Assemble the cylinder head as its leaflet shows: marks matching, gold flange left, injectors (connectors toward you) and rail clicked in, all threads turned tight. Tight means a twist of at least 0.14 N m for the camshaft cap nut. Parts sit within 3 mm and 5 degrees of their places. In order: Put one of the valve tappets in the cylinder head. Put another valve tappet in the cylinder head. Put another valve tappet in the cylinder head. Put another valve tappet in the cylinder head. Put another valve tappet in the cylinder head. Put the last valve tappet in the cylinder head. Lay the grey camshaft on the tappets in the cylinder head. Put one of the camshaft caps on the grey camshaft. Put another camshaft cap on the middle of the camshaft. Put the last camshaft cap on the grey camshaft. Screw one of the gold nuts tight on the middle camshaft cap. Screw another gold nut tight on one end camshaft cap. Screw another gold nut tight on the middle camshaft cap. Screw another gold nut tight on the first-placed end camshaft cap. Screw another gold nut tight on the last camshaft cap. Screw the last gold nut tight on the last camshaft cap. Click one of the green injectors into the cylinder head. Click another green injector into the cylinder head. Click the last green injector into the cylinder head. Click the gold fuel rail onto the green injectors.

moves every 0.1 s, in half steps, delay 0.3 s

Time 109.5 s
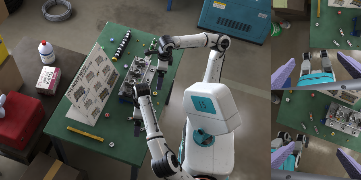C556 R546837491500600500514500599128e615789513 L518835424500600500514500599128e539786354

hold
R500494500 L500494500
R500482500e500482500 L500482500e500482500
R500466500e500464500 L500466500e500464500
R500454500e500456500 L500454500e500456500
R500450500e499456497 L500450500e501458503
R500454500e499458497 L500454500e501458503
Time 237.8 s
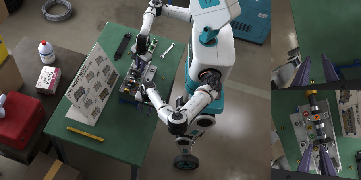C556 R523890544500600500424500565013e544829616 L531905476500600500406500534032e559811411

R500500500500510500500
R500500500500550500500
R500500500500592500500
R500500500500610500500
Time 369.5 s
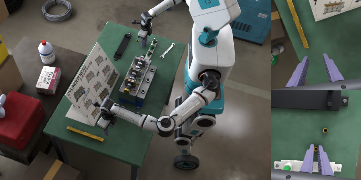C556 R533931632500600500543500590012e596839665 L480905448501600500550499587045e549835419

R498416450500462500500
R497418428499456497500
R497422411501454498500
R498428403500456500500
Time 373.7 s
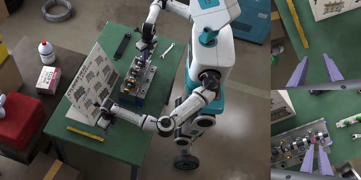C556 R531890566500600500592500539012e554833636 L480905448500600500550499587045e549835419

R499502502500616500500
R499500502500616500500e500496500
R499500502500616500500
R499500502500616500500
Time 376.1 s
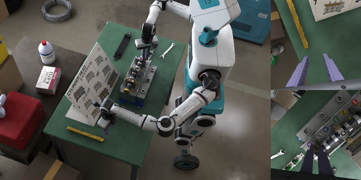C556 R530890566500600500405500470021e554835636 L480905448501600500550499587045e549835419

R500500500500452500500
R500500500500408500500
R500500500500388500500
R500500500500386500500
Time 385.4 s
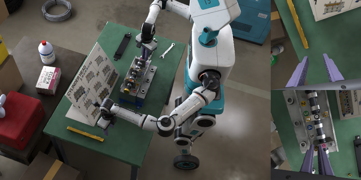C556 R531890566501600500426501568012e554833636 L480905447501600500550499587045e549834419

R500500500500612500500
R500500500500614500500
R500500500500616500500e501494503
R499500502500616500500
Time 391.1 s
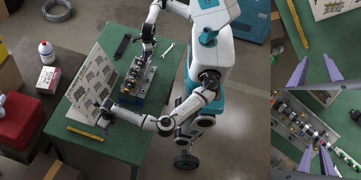C556 R530890566500600500459500591021e554833637 L480905447500600500550499587045e549834419

hold
hold
hold
R500500500502508501500
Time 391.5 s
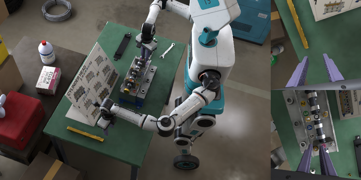C556 R531890566501600500426501567015e554833636 L480905447501600500550499587045e549834419

R500500500502548501500
R500500500500592500500
R500500500500612500500
R500500500500614500500
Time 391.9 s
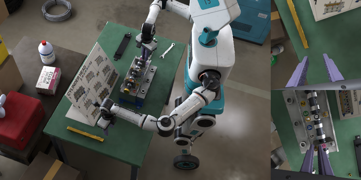C556 R531890566500600500431500572012e554833636 L480905448501600500550499587045e549834419

R500500500500616500500
R500500500500616500500e501494503
R499500502500616500500
R499500502500616500500
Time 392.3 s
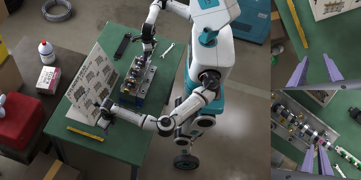C556 R531890566501600500507500600012e554834636 L480905448501600500550499587045e549834419

R499500502500616500500
R499500502500616500500
R499500502500616500500
R499500502500614500500
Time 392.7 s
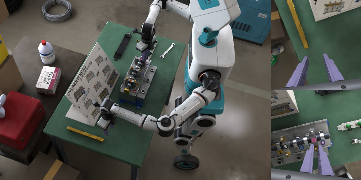C556 R531890566500600499587500550012e554833637 L480905447501600501550499587045e549834419

R499500502500614500500
R499500502502616501500
R499500502502616501500
R499500502500616500500
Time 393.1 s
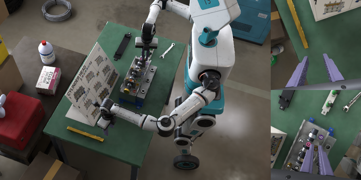C556 R530890566500600499597500476012e554834637 L480905447501600501550499587045e549834419

R499500502500616500500
R499500502500616500500
R499500502500616500500
R499500502500614500500e499494497
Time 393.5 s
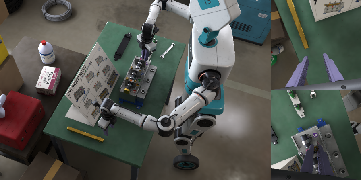C556 R530890566500600500544500410012e554835636 L480905447501600501550499587045e549834419

R500500500501614498500
R500500500501616498500
R500500500500616500500
R500500500502608501500
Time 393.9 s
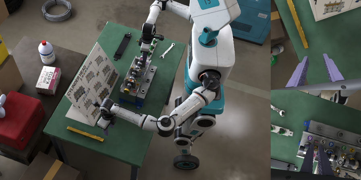C556 R530890566500600500450500413012e554834636 L480905447500600501550499587045e549834419

R500500500502568501500
hold
hold
R500500500500500500500
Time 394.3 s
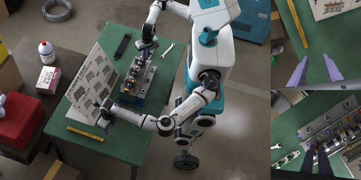C556 R530890566500600500406500466012e554835636 L480905447501600500550499587045e549834419

R500500500500500500510
R500500500500500500509
hold
hold
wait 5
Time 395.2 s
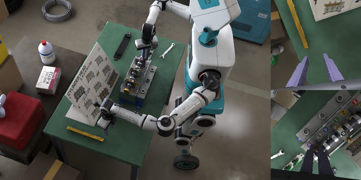C556 R530890566500600500405500470012e554835636 L480905448501600500550499587045e549834419

hold
R500500500500492500500
R500500500500452500500
R500500500500408500500
R500500500500388500500
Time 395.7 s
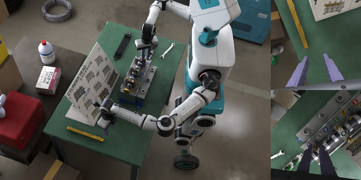C556 R530890566500600500405500468021e554835636 L480905448501600500550499587045e549834419

R500500500500384500500
R500500500500384500500
R500500500500384500500
R500500500500386500500
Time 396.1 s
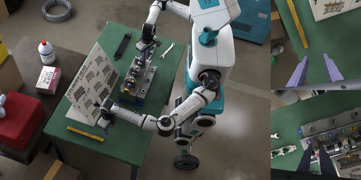C556 R530890566500600500445500416021e554835636 L480905447501600500550499587045e549834419

R500500500500386500500
R500500500500384500500e501494503
R500500500500384500500
R500500500500384500500
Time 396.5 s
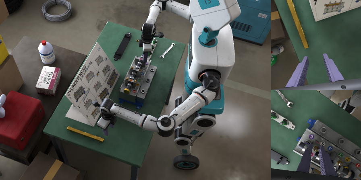C556 R530890566500600500528500404021e554835636 L480905447501600500550499587045e549834419

R500500500500384500500
R500500500500384500500
R500500500500386500500
R500500500501386498500
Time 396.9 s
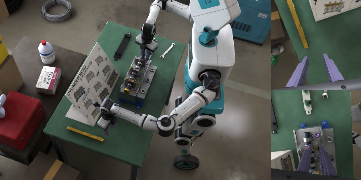C556 R530890566499600500592500461021e554834636 L480905447501600500550499587045e549834419

R500500500501384498500
R500500500500384500500
R502500501500384500500
R502500501500384500500e501494503
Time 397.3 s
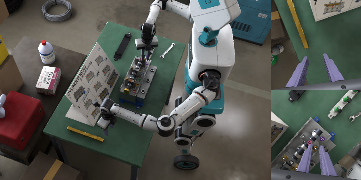C556 R530890566500600500584500554021e554834636 L480905447501600500550499587045e549834419

R500500500500384500500
R500500500500386500500
R500500500500386500500
R500500500500384500500
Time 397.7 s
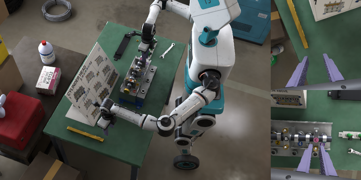C556 R531890566500600500523500597021e554833637 L480905448501600501550499587045e549833419

R500500500500392500479
R500500500500432500500
hold
hold
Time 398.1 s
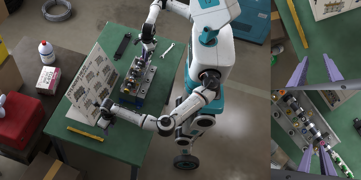C556 R531890566500600500434500575021e554833636 L480905448501600500550499587045e549833419

R500500500500508500500
R500500500500548500500
R500500500500590500500
R500500500500608500500
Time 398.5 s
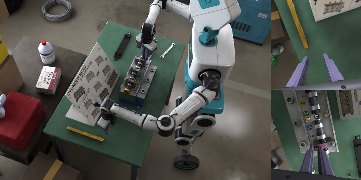C556 R531890566500600500427500568012e554833636 L480905448501600500550499587045e549833419

R498500499500610500500e500496500
R498500499500612500500 Le500508500
R497500501500612500500
R499500502500612500500
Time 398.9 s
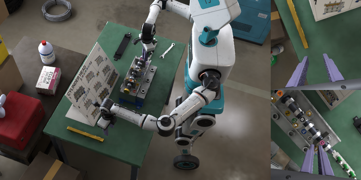C556 R531891566500600500483500599012e554833637 L480905447501600500550499587045e549833419

R499500502500612500500e500492500
R499500502500612500500
R499500502500612500500
R499500502500612500500
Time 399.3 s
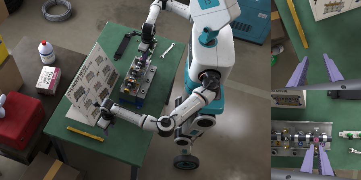C556 R531891566500600499562500578012e554833637 L480905447501600501550499587045e549835419

R499500502500612500500
R499500502500612500500
R499500502500612500500
R501500503500612500500
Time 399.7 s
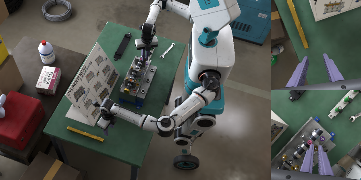C556 R531891566500600499600500505012e554833637 L480905447501600501550499587045e549835419

R501500503501612498500
R501500503501612498500
R501500503500612500500
R501500503500612500500
